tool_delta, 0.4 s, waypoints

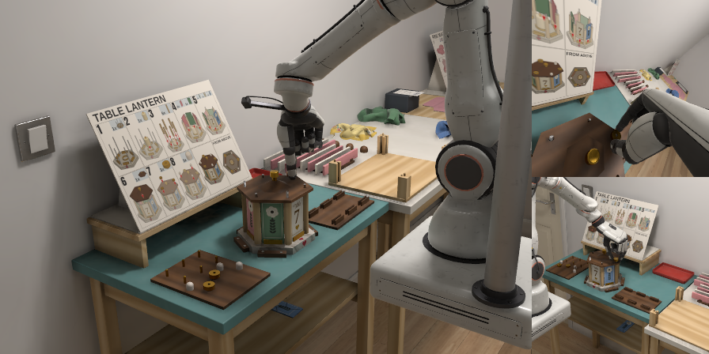R 50 551 1509, 0 100 0, 13 0 99, 8, tips 20 46 177, 22 88 178, 9 63 99, -14 58 89, -30 57 80. Base. Camera 720, -1 35 94, 100 3 0

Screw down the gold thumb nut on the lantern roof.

R501500501500500500503t490499500i510502500m500500499l500500500 B500500500
